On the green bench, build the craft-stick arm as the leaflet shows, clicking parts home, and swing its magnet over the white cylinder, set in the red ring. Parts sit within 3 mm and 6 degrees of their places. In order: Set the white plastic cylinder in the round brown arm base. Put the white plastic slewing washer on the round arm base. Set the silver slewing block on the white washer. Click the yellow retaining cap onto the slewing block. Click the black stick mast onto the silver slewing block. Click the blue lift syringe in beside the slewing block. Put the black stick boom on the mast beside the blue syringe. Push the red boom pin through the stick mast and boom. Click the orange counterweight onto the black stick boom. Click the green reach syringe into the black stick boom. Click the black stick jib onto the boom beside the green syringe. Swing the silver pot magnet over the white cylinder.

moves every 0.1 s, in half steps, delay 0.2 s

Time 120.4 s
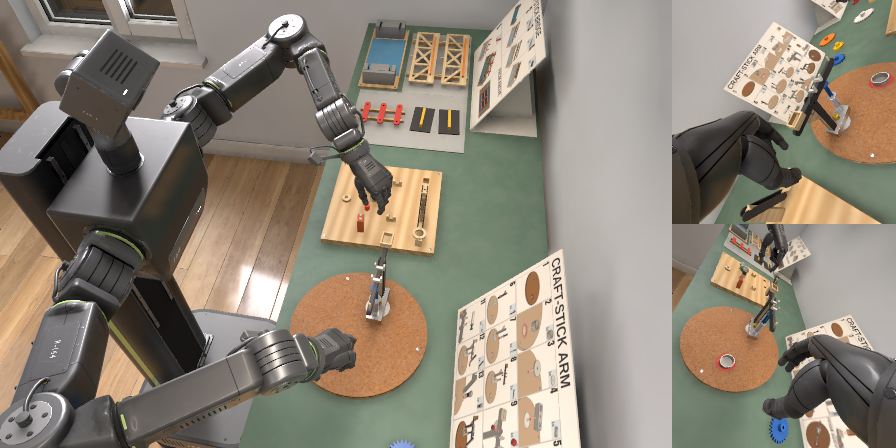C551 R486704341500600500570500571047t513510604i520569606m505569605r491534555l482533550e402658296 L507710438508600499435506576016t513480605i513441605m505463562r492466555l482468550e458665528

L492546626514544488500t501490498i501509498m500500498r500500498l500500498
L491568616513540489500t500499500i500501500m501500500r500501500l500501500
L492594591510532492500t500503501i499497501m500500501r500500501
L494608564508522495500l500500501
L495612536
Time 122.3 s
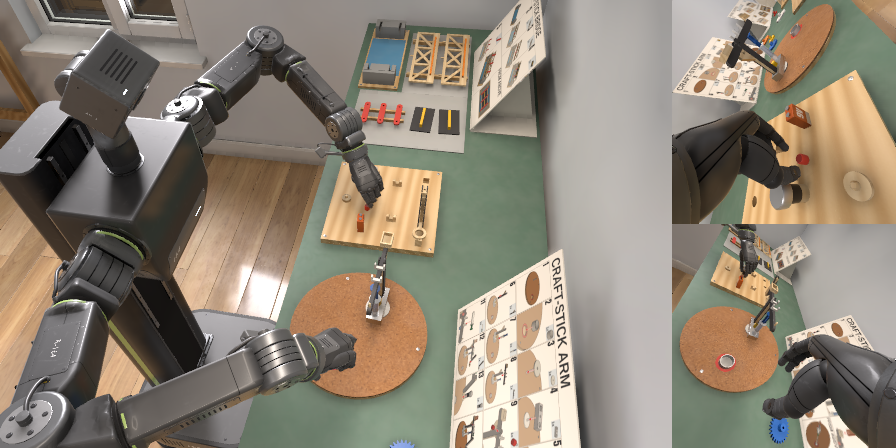C551 R486704341500600500570500571047t513510604i520569606m505569605r491534555l482533550e402658296 L506743469520598506468500595013t513479605i513443605m505463563r492466556l482467550e442679540

hold
hold
L498512499
L497526498502498501500
L497534498
L496534500
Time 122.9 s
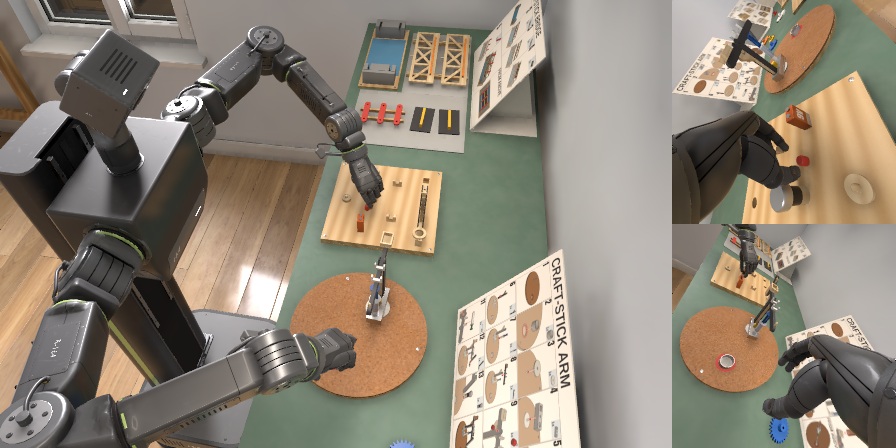C551 R486704341500600500570500571047t513510604i520569606m505569605r491534555l482533550e402658296 L506743468520598506468500595013t513479605i513443605m505463563r492466556l482467550e443679539

L496522500500500500500
L497512501
hold
hold
hold
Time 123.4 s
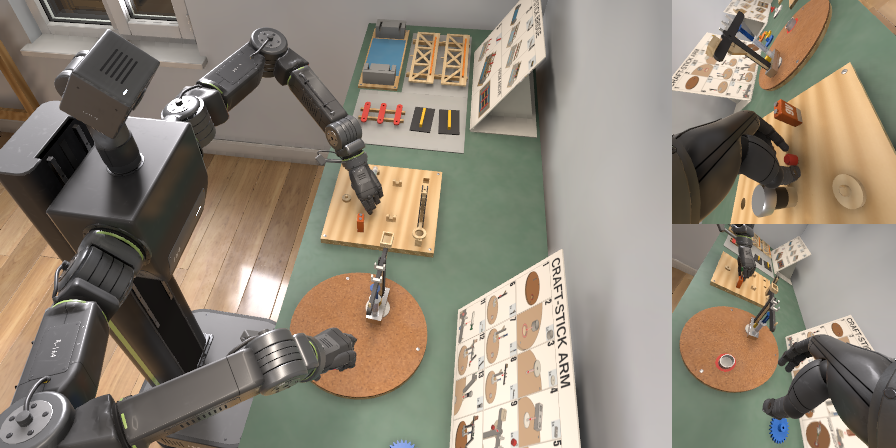C551 R486704341500600500570500571047t513510604i520569606m505569605r491534555l482533550e402658296 L505749468519598507467499595013t513479605i513443605m505463563r492466556l482467550e444680539

Lt500497500i500502500
Lt500495500i500505500
Lt500495500
Lt500495500i500505500
Lt500496500i501505500
Lt500495500i501505500
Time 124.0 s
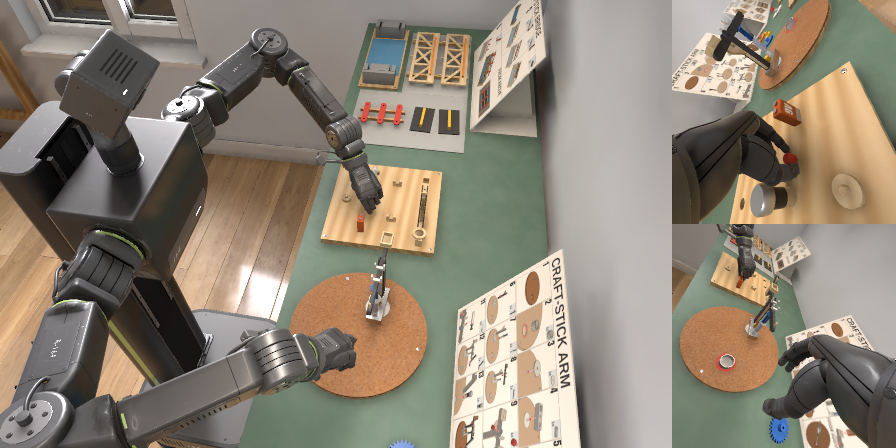C551 R486704341500600500570500571047t513510604i520569606m505569605r491534555l482533550e402658296 L505749468519598507467500595007t513474605i513447605m505463563r492466556l482467550e444680539

Lt500501500
Lt501493498i501506498m500500499r500500499
Lt501486495i502513495m500500497r500500497l501500498
Lt502480493i503516493
Lt502481493m500500497
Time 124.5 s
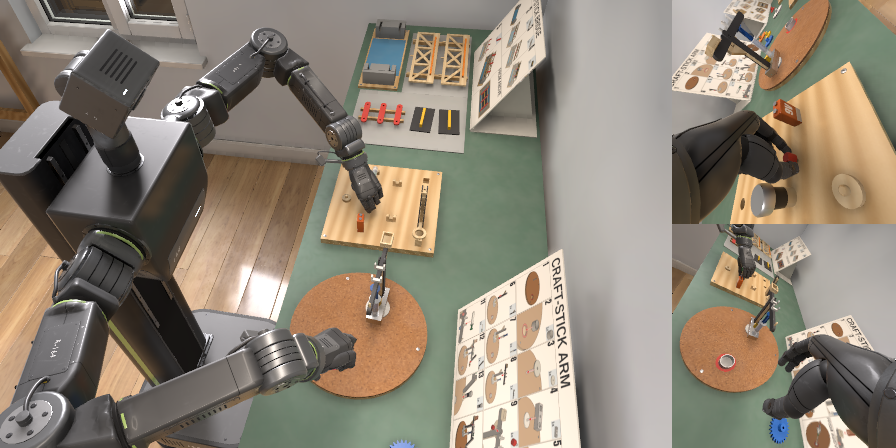C551 R486704341500600500570500571047t513510604i520569606m505569605r491534555l482533550e402658296 L505749468519598507467500595004t513473605i514451606m505463562r492466555l482467550e444680539

Lt502481493i502517493m500500497r500500498l501500498
Lt503482493r500500498
Lt504482493m500500497r500500498l500500498
hold
Lm500500497r500500498l500500498
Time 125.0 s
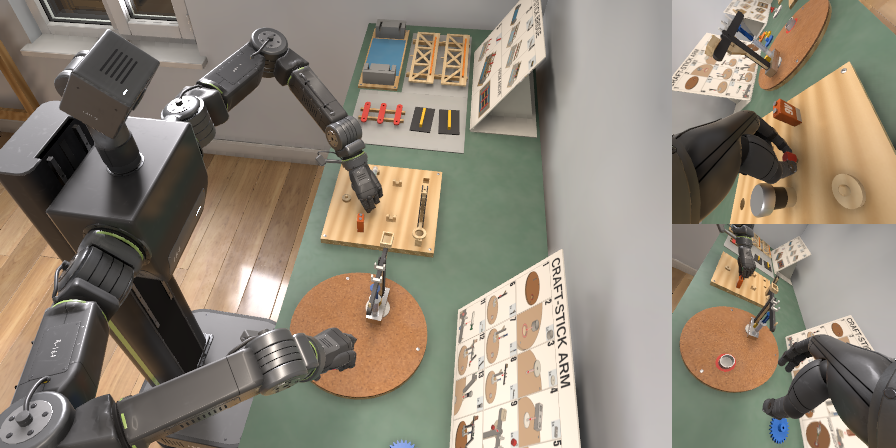C551 R486704341500600500570500571047t513510604i520569606m505569605r491534555l482533550e402658296 L505749468519598507467500595002t512472604i513451605m505463558r492466552l483467547e444680539

hold
L498498499
L498492499m500500498r500499498l500499498
L498484499
L498472499
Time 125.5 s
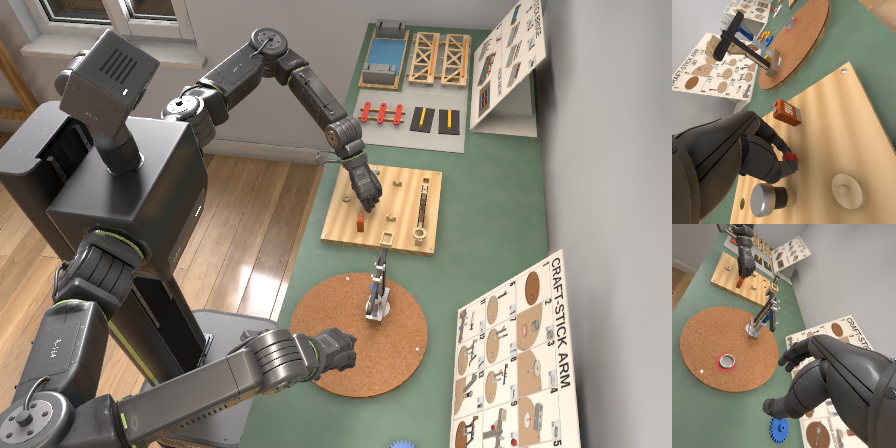C551 R486704341500600500570500571047t513510604i520569606m505569605r491534555l482533550e402658296 L505749468519598507467499595002t512471604i513451605m505463554r492466549l482467545e444680539

L498464499
L497446493500502496500t504482493m500499499r500499499l500499499
L495430485502504489500
L491428469504508477500
L486438454508512467500
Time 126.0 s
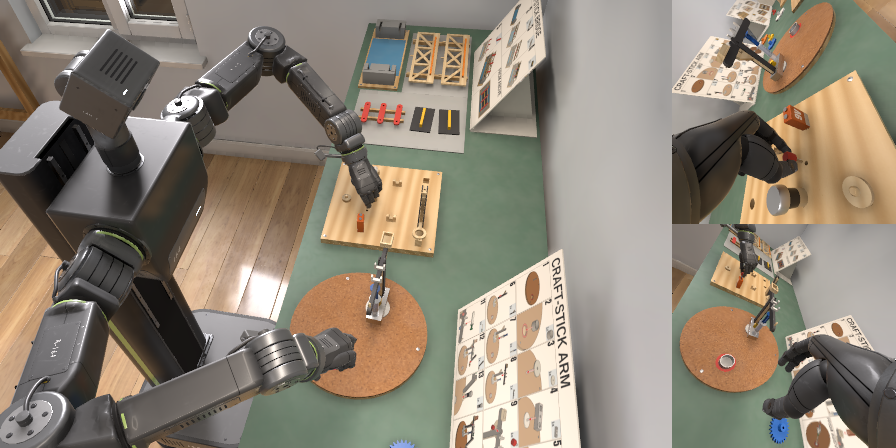C551 R486704341500600500570500571047t513510604i520569606m505569605r491534555l482533550e402658296 L505741467521597507468500595002t513471604i513451605m505462553r492465547l482465543e442679540

L484454441509516458500
L484470437511516455500
L483478434510518452500e528496484
L484484432510518452500e535500481
L483484431508518451500e537502480
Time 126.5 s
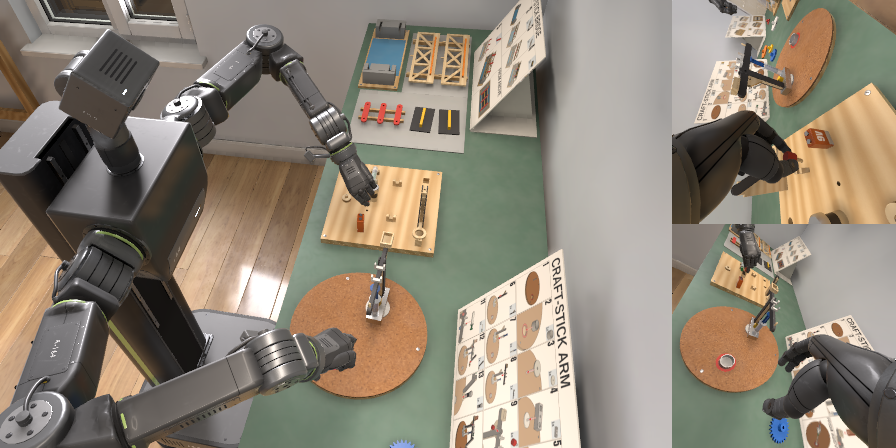C551 R486704341500600500570500571047t513510604i520569606m505569605r491534555l482533550e402658296 L504732457545589510477501597003t514471604i513451605m505462552r492465547l482465542e444678539

L482486433506518450500e539510477
L483486434504518451500
L483486434502520450500
L485486435502518450500
L485488435502518450500t501482494r499499499
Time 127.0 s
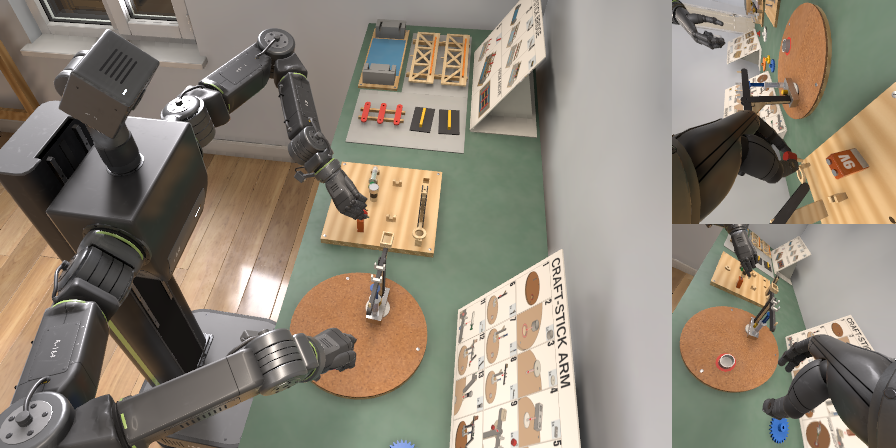C551 R486704341500600500570500571047t513510604i520569606m505569605r491534555l482533550e402658296 L502729444572569507489501599002t514471604i513451605m505462552r492465547l482465542e451679534

L485486435499518451500
L485488435499518451500
L485488435498518450500
L485488435498518450500
L487488436495518450500e537542454
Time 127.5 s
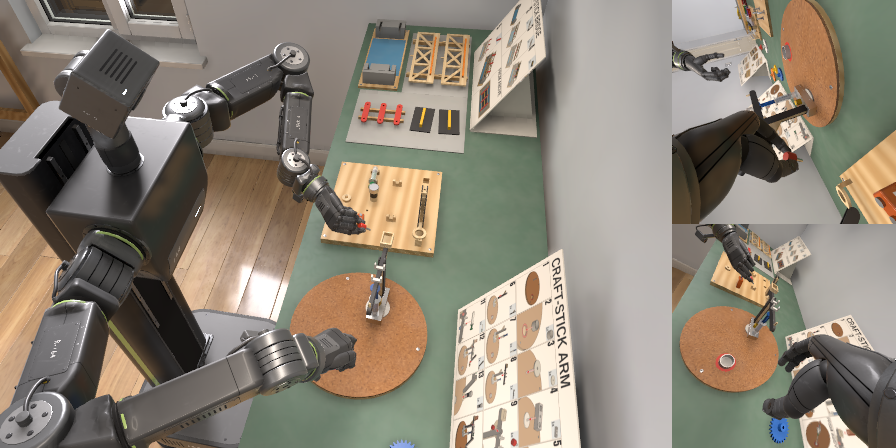C551 R486704341500600500570500571047t513510604i520569606m505569605r491534555l482533550e402658296 L500726432590543498501502600003t513471605i513451605m505462552r491464547l482465542e459686528

L487488436495518450500
L487490436494518452500
L487490436494518452500
L489490440493518454500
L491490441492518455500
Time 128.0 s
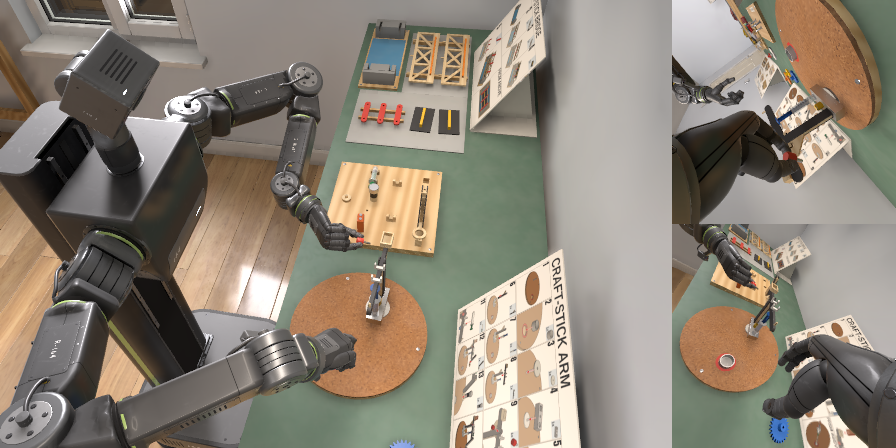C551 R486704341500600500570500571047t513510604i520569606m505569605r491534555l482533550e402658296 L499723419598511486513502599003t513471605i513451605m505462552r491464547l482465542e466695519

L494490448493516461500
L503492453494514466500
L514494462495510474500e518512466
L523496469495508481500
L521496480498504487500
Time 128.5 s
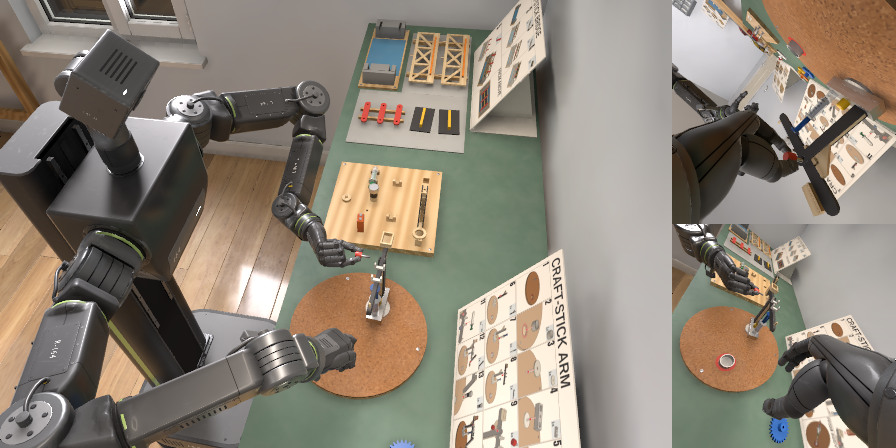C551 R486704341500600500570500571047t513510604i520569606m505569605r491534555l482533550e402658296 L499721408596486477524502597003t513471605i513451605m505462552r491464547l482465542e469701511

hold
hold
hold
hold
hold
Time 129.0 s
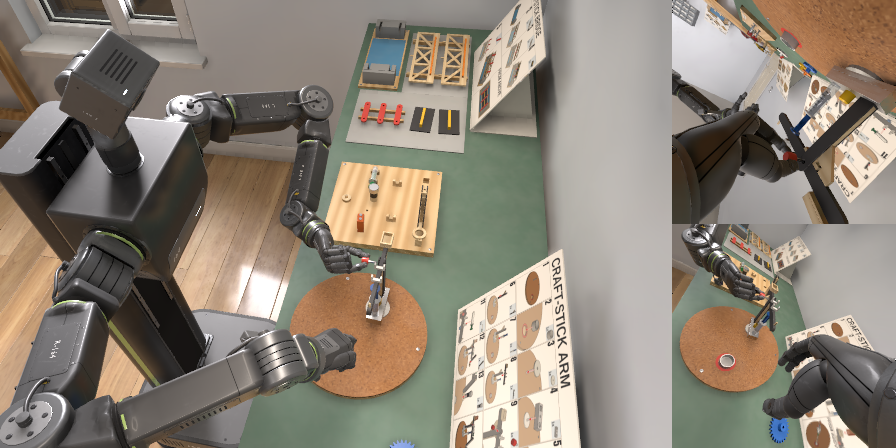C551 R486704341500600500570500571047t513510604i520569606m505569605r491534555l482533550e402658296 L501720405595480475525501597003t513471605i513451605m505462552r491464547l482465542e471701509

hold
hold
hold
L498500503
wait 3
L499498502500502500500
L498498503500506500500
L501498505499512502500
L504498505499512502500
L509498501
L512498500
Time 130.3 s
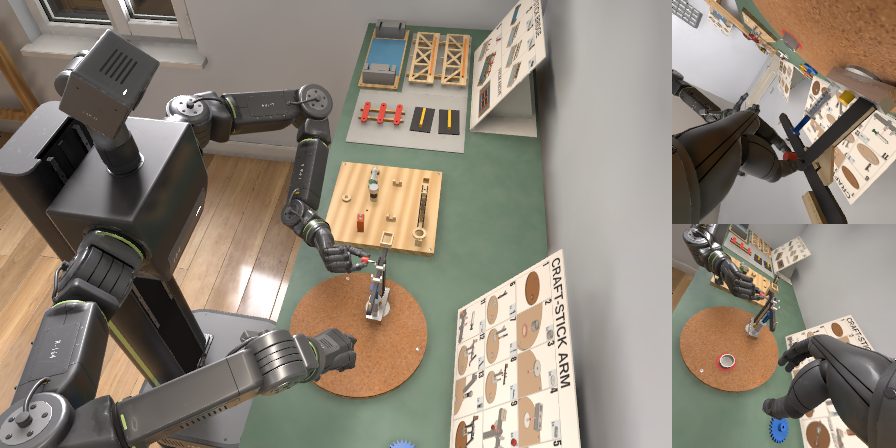C551 R486704341500600500570500571047t513510604i520569606m505569605r491534555l482533550e402658296 L501720406594481472529501596003t513471605i513451605m505462552r491464547l482465542e470700511

L515498498
L514498497
L514498497
L514498497
L513500498
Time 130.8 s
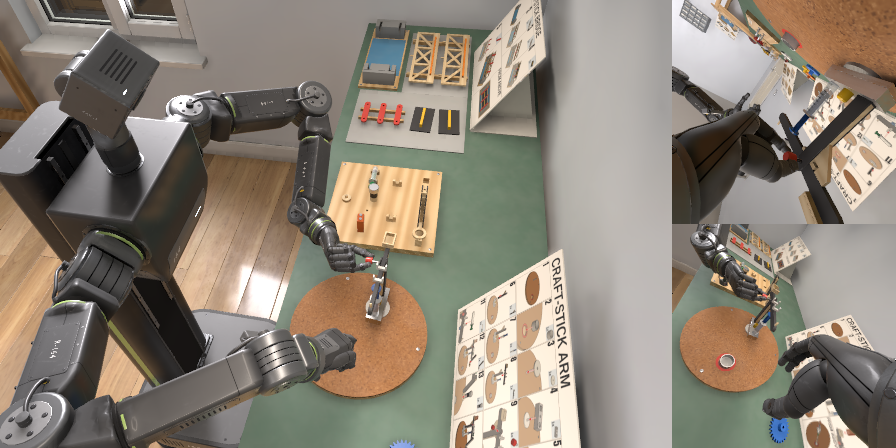C551 R486704341500600500570500571047t513510604i520569606m505569605r491534555l482533550e402658296 L504720405593481469531501595003t513471605i513451605m505462552r491464547l482465542e470700510

L510500499
hold
hold
hold
hold
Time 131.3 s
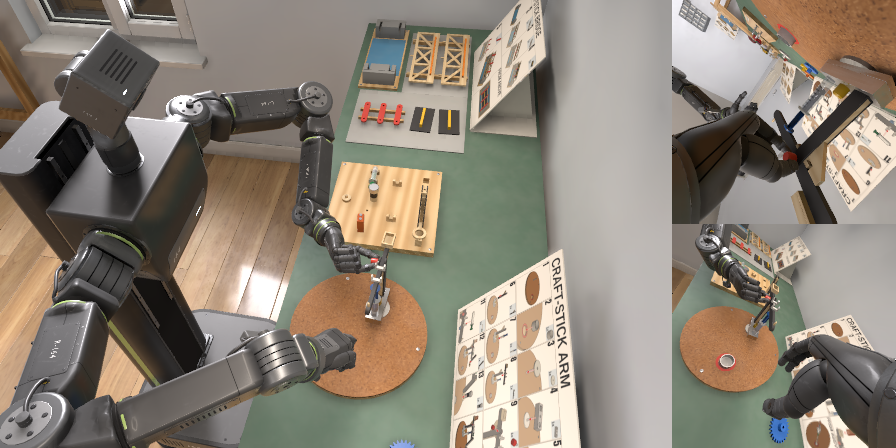C551 R486704341500600500570500571047t513510604i520569606m505569605r491534555l482533550e402658296 L506720405593481469531501595003t513471605i513451605m505462552r491464547l482465542e470700510

hold
L502498501
hold
hold
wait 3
L499498502501502505500
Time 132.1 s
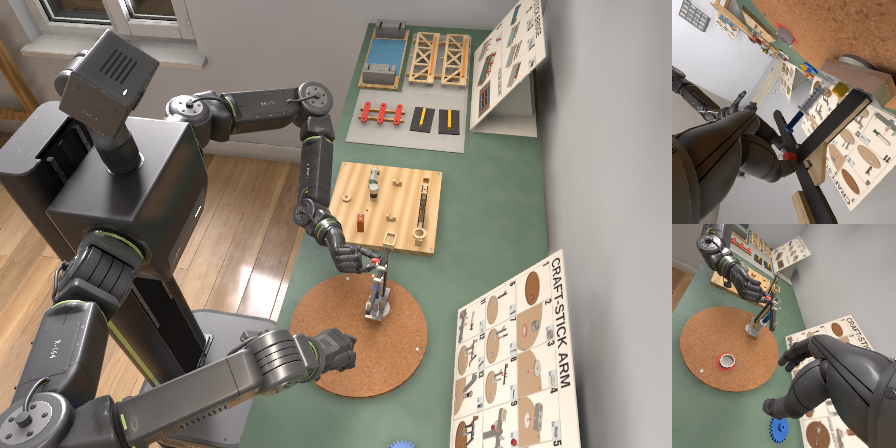C551 R486704341500600500570500571047t513510604i520569606m505569605r491534555l482533550e402658296 L507720405593481469531501595003t513471605i513451605m505462552r491464547l482465542e470699510

L498498503503502507500
L498496503502504508500
hold
L500498500
hold
L503498499
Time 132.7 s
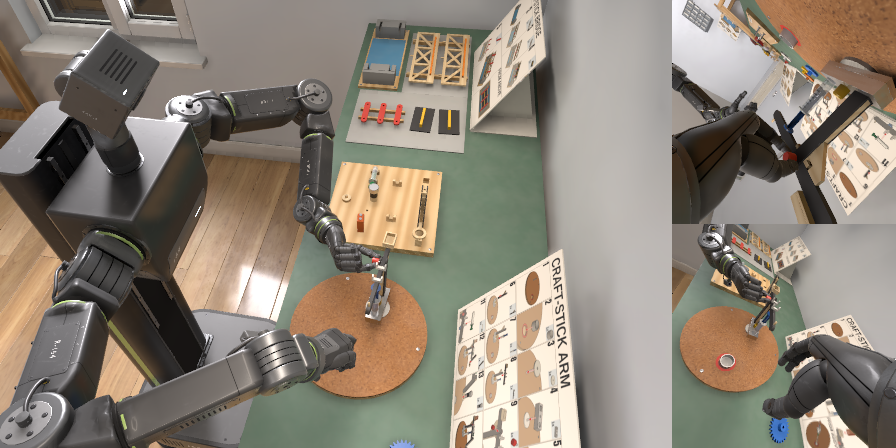C551 R486704341500600500570500571047t513510604i520569606m505569605r491534555l482533550e402658296 L507720405593485468533502594003t513471605i513451605m505462552r491464547l482465542e470698511

hold
hold
hold
hold
Lt501491497i502509497
Lt499500500i500501500
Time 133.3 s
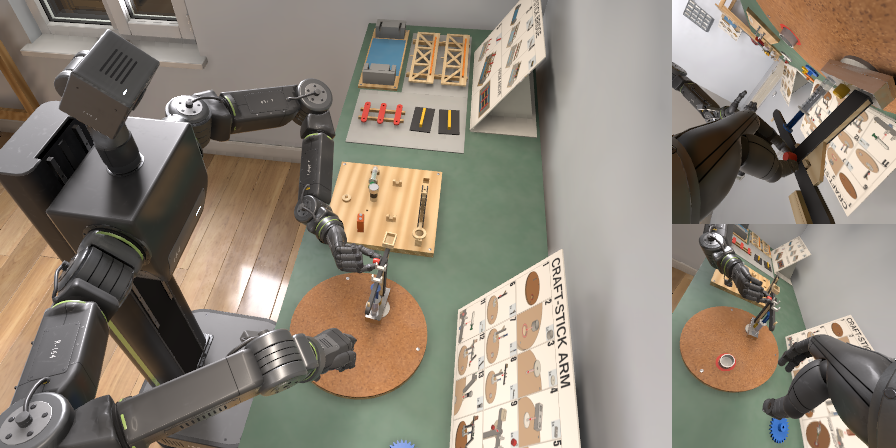C551 R486704341500600500570500571047t513510604i520569606m505569605r491534555l482533550e402658296 L507720404593485467533502594003t513471605i513451605m505462552r491464547l482465542e470698511

Lt500501500i500499500
Lt500501500i499498500
Lt500502500i499498500
Lt500502500i499497500
Lt500508500i499492500m500501504r500501503l500501502
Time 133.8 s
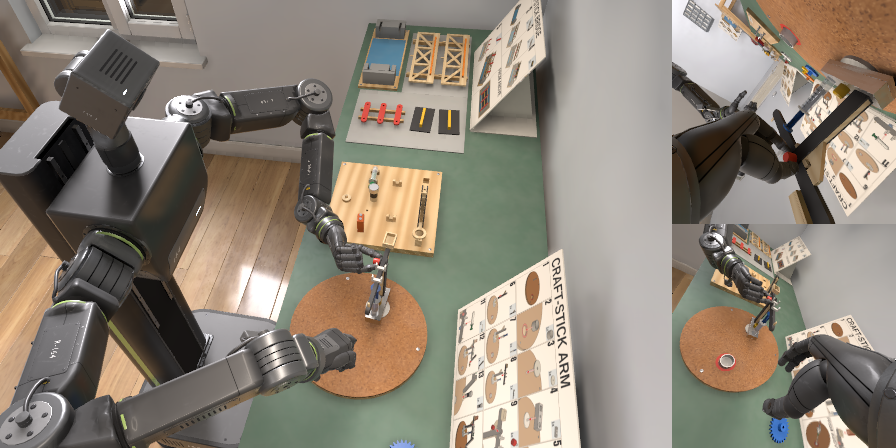C551 R486704341500600500570500571047t513510604i520569606m505569605r491534555l482533550e402658296 L507720404593485467533502594006t513474605i513448606m505462552r491464547l482465542e470698511

Lt500512500i500487500m500500504l500502504
Lm500501507r500502506l500501503
Lm500500504r500500504l501501505
Lm500500505r500500503
Lm500500503r500500502
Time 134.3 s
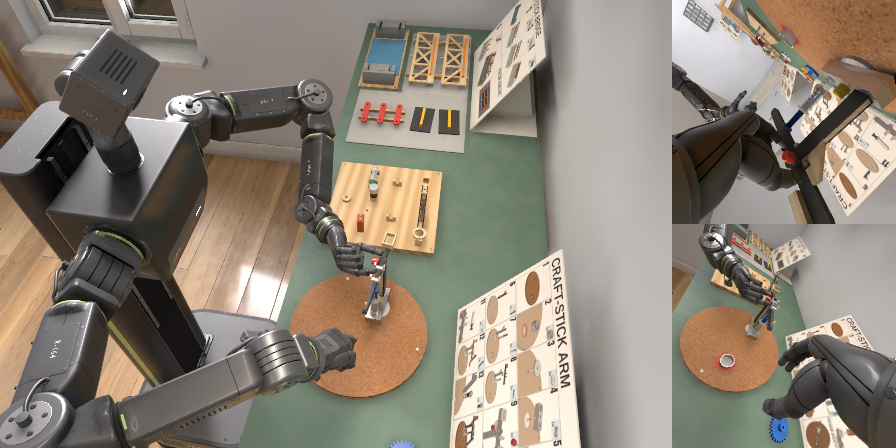C551 R486704341500600500570500571047t513510604i520569606m505569605r491534555l482533550e402658296 L507720404593485468533502594024t512485605i513435606m505463559r491466552l482467546e470698511

Lr500500502
Lm500501501l500500501
L491498504r500500501l500500501
L474498508m500500501
L462500517502498504500r500501501e494494515
L459500526504498512500e489486522
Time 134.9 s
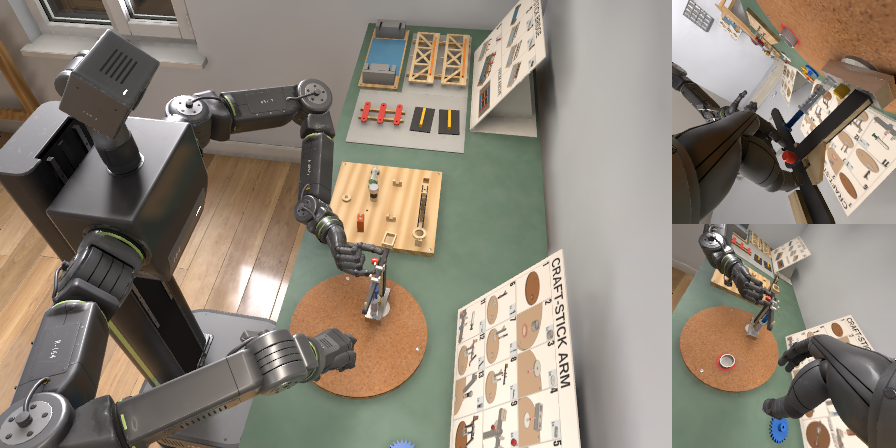C551 R486704341500600500570500571047t513510604i520569606m505569605r491534555l482533550e402658296 L506720405593485468533502594025t512487605i513435606m505464562r491465555l482467550e470698511

L464502537507496523500
L477504547510494534500
L485506552512492542500
L492506556513492548500
L497506556514492550500
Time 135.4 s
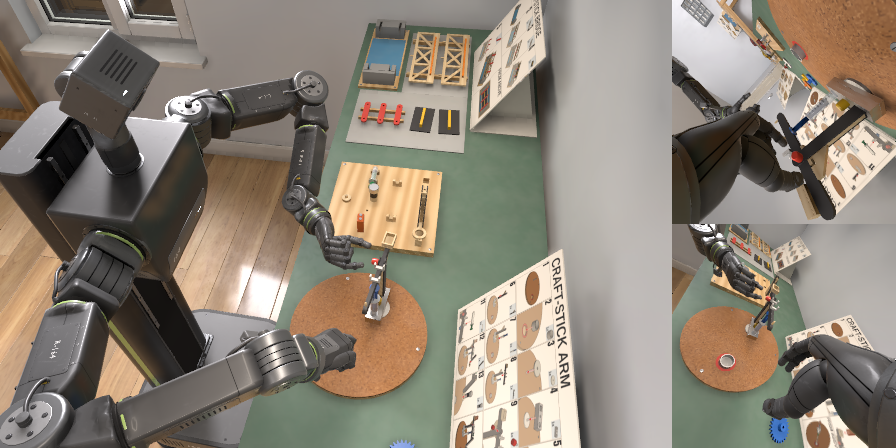C551 R486704341500600500570500571047t513510604i520569606m505569605r491534555l482533550e402658296 L501721412595501470530502595025t512487605i513435606m505463563r491466555l482467550e467694517

L498506557514492550500
L498506557514492550500e473434537
L498508557514490550500e475434534
Re502498501 L501508557513490552500e474432529
L501508557513490552500e473432526
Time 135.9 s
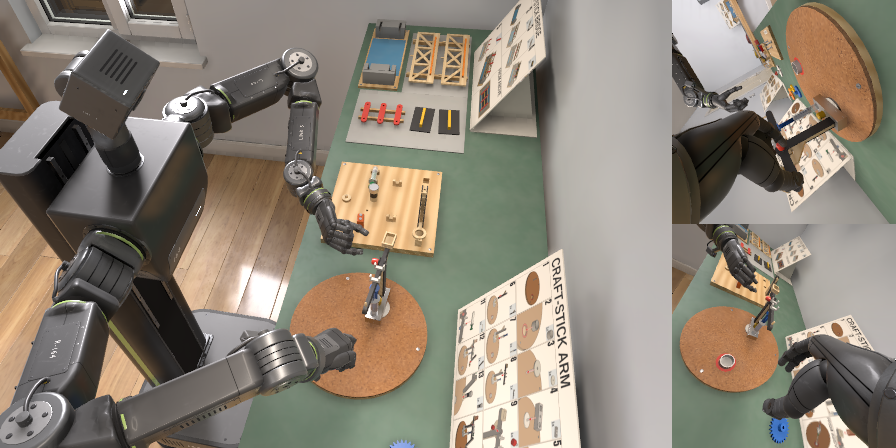C551 R486704341500600500570500571047t513510604i520569606m505569605r491534555l482533550e402658296 L500724423591535477524502597025t512487605i513435606m505463563r491466555l482467550e462683525

L504508556510490553500e474430520
L503508558510490553500e474434517
L504508556510490553500e476440513
L504508556510490553500e477444512
L504508556509490552500e480444507
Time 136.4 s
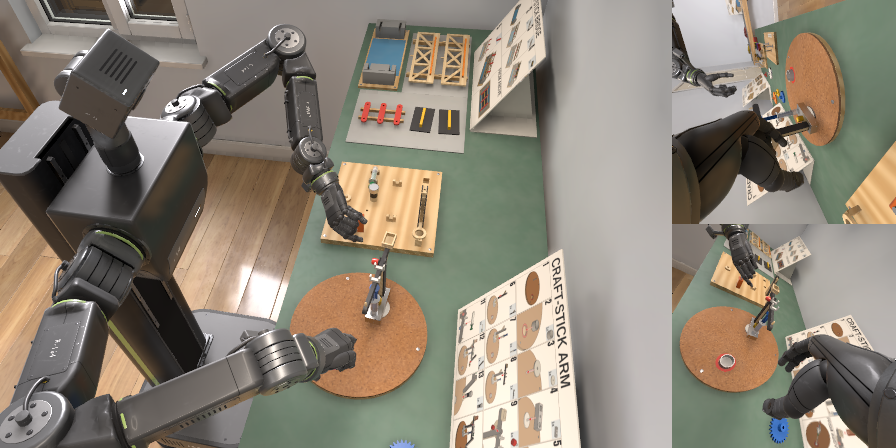C551 R486704341500600500570500571047t513510604i520569606m505569605r491534555l482533550e402657296 L500727434575565486518501598025t512487605i513435606m505463563r491466555l482467550e456670530

L504508556509490552500e484446500
L504508556509490552500e487458499
L505508554507490551500e489482503
L505510550506492548500e493508508
L504514544504494544500e497526510
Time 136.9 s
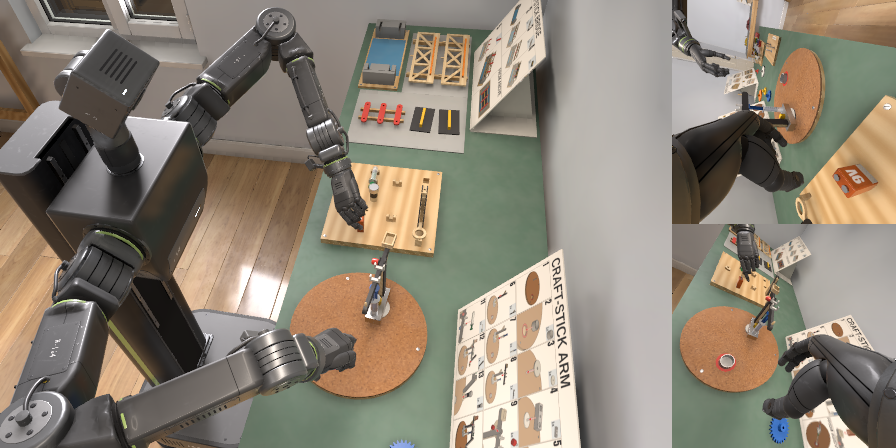C551 R486704341500600500570500571047t513510604i520569606m505569605r491534555l482533550e402657296 L501730445549587494511501599025t512487605i513435606m505463563r491466555l482467550e452662531

L502522536503494537500e499532509
L500532528501496529500e504538505
L498532520502496520500e506532501
L498524511
hold
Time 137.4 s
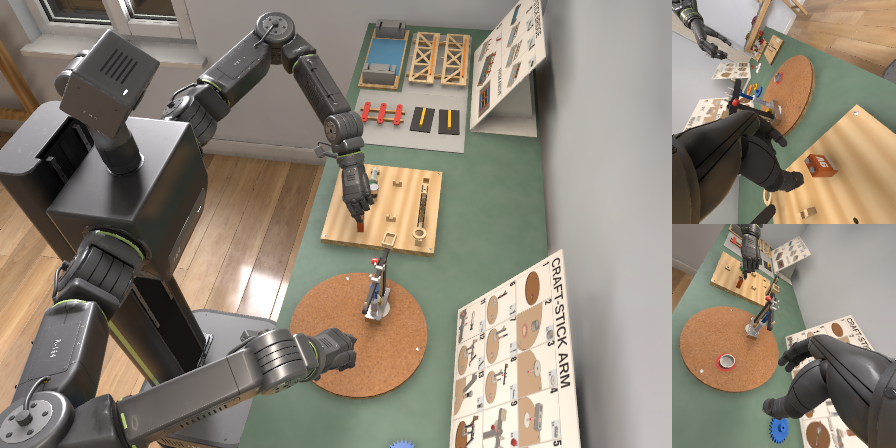C551 R486704341500600500570500571047t513510604i520569606m505569605r491534555l482533550e402658296 L501734452528596497507501600025t512487605i513435606m505463563r491466555l482467550e452668533

hold
hold
hold
L497514505501504498500
L495530509e501524503
L495540509e501530503
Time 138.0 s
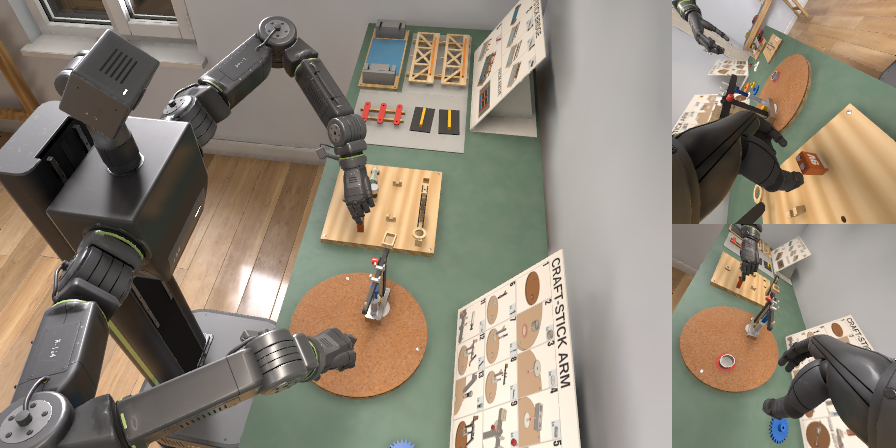C551 R486704341500600500570500571047t513510604i520569606m505569605r491534555l482533550e402657296 L501736452526597498507500600025t512487605i513435606m505463563r491466555l482467550e452669533

L496538507500504500500e505530499
L498526503500502500500e507520497
hold
L497506501
hold
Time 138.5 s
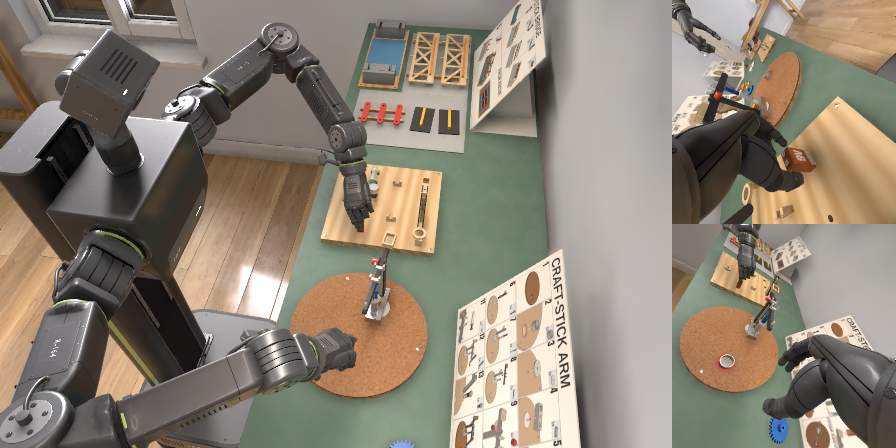C551 R486704341500600500570500571047t513510604i520569606m505569605r491534555l482533550e402657296 L500743453526597498509500600025t512487605i513435606m505463563r491466555l482467550e452674533

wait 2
Lt500496500i500504500
Lt500494500i500506500
hold
Lt500494500i500507500
Lt500495500i500507500
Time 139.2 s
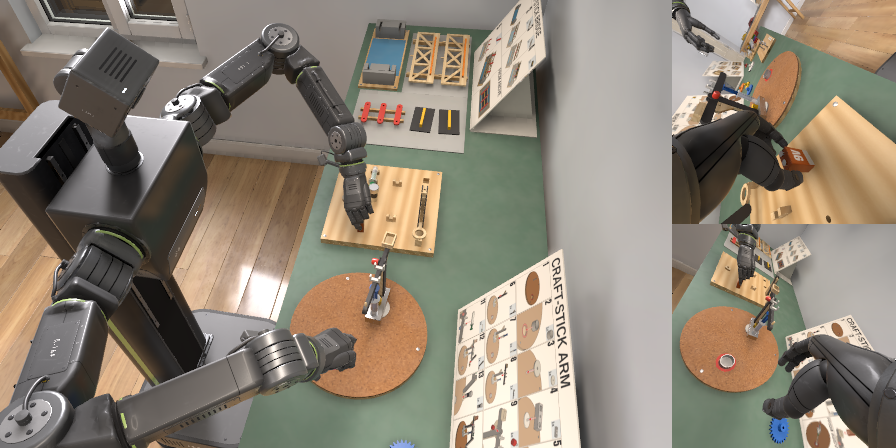C551 R486704341500600500570500571047t513510604i520569606m505569605r491534555l482533550e402657296 L500743453526597498509500600019t513483605i513439606m505463563r491466555l482467550e452674533

Lt500494500i500507500
Lt500498499i500503499
Lt501491497i501510497m500500499r500500499l500500499
Lt502483495i503517494m500500497r500500497l501500498
Lt502477492i503522492
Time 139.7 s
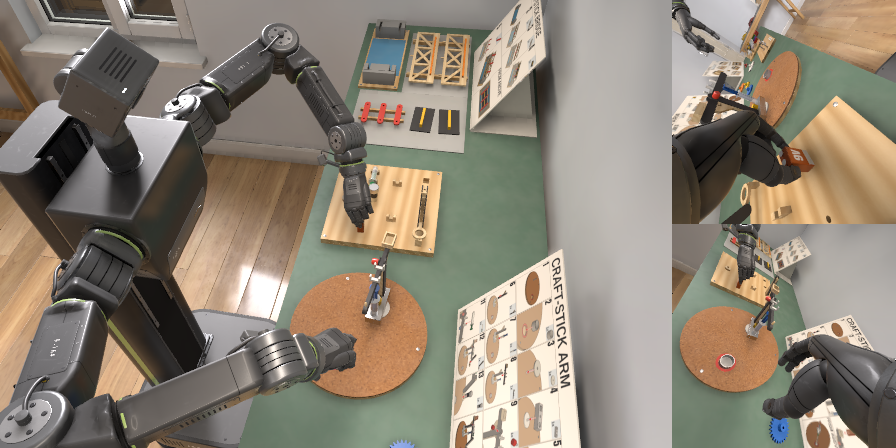C551 R486704341500600500570500571047t513510604i520569606m505569605r491534555l482533550e402657296 L500743453526597498509500600013t513479605i513444606m505463562r491466555l482467550e452674533

Lt502478493i503521492m500500497l501499498
Lm500500497r500500498l501500498
Lr500500498
Lm500500497r500500498l500500498
hold
Lm500500498r500500498l500500498
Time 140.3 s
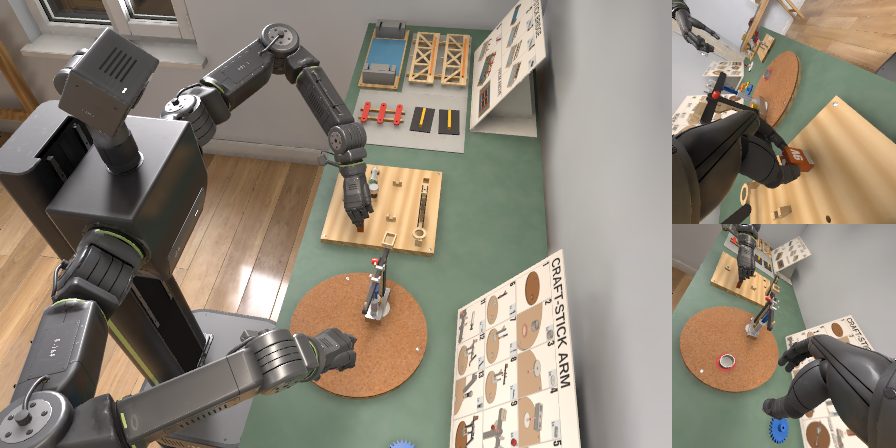C551 R486704341500600500570500571047t513510604i520569606m505569605r491534555l482533550e402657296 L500743453526597498509500600011t513478604i512445605m505463557r492466551l482467546e452674533

Lm500500498r500500498l500500498
hold
L500488500m500500498r500499498l500499499
L498478499
L498458499
L500440496
L504414486500502500500
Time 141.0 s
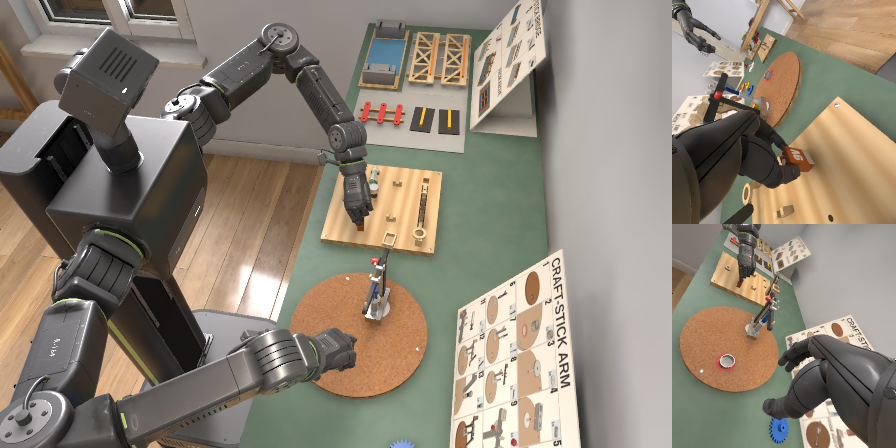C551 R486704341500600500570500571047t513510604i520569606m505569605r491534555l482533550e402657296 L500741453526597498509500600011t513478604i512445605m505463553r492466548l482466543e452673534

L508396475500504500500
L515384455500508500500e526454471
L523382439500510500500e539444458
L528388421500514500500
L532396407500514500500
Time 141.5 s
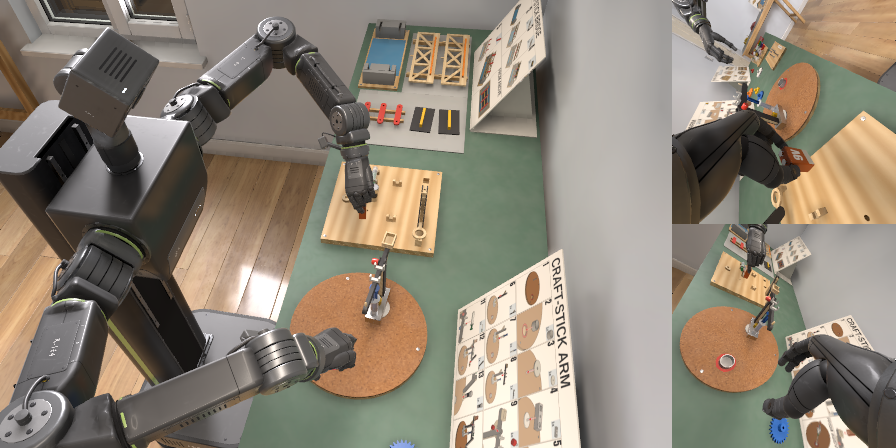C551 R486704341500600500570500571047t513510604i520569606m505569605r491534555l482533550e402657296 L503722448526597497512500599011t513478604i512445605m505463553r492465548l482466543e454667531

L534404399499516502500
L536408398499516502500
L534416399499516502500
L532428403500516500500e553464404
L530452411500514500500t501479493i504521492m500499499r500499499l500499499e547474409
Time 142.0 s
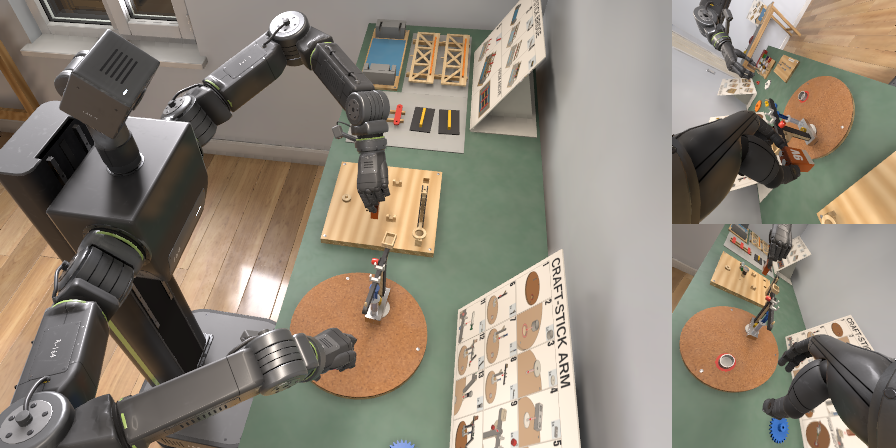C551 R486704341500600500570500571047t513510604i520569606m505569605r491534555l482533550e402657296 L510703430524597495522500598011t513478604i512445605m505463553r492465548l482466543e466658516

L526480422498514499500e540488421
L518508446
L510528468
L503528488
hold
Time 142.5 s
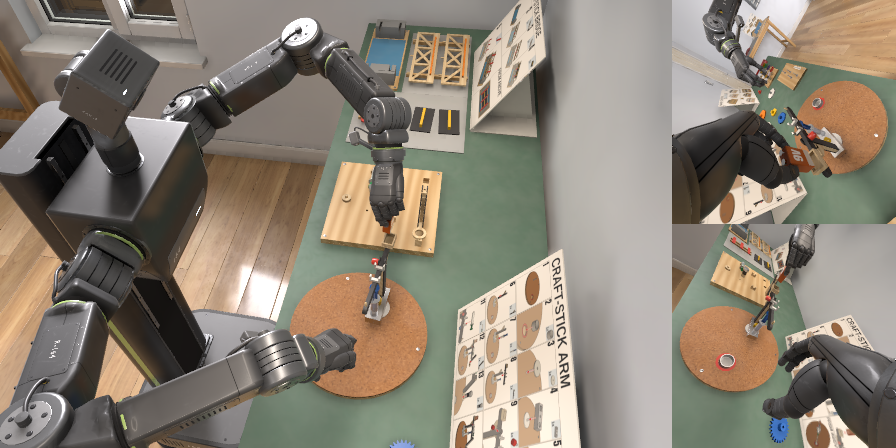C551 R486704341500600500570500571047t513510604i520569606m505569605r491534555l482533550e402657296 L515700415523597493530500595012t511478604i514445605m505462552r492465547l482465543e473655502

hold
hold
hold
Lt504479493r500499500
hold
hold
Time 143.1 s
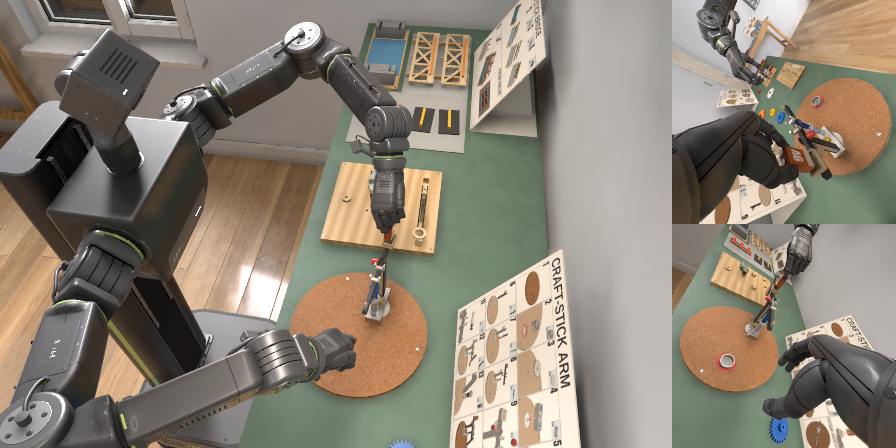C551 R486704341500600500570500571047t513510604i520569606m505569605r491534555l482533550e402657296 L515702415524597493530500595012t511478604i515445605m505462552r492465547l482465543e474656502

L499500502498496499500
L499500502493488500500
L498504503490486501500
L498506503491488499500t505479493
L498510503
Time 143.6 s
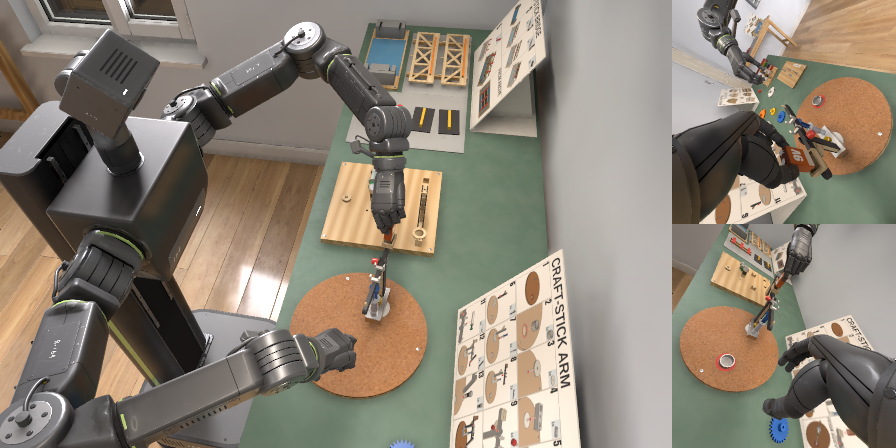C551 R486704341500600500570500571047t513510604i520569606m505569605r491534555l482533550e402657296 L515702415524597492527502596012t512478604i515445605m505462552r492464547l482465543e473657503

L499512502
L497512501
L497512501
L496512502
L498514503
